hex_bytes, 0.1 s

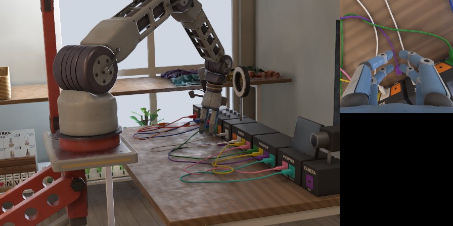R 123 467 1958, -18 98 4, 22 0 98, 12, tips 18 -14 146, 18 14 146, -18 14 146, -18 -14 146. Base. Camera 527, -1 20 98, 100 3 0

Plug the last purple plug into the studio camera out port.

7F880781C800800800E6F800800800800800800800800800800800800800800800
